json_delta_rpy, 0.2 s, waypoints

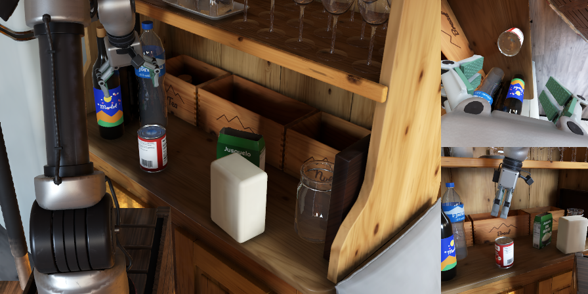R 263 519 245, 2 28 -96, -95 -30 -10, 112. Camera 509 -822 868, -1 86 -51, 100 1 0

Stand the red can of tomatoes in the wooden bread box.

{"arm": {"position": {"x": 0.0, "y": -0.7, "z": -11.5}, "rotation": {"roll": -0.1, "pitch": -8.5, "yaw": 13.0}}}
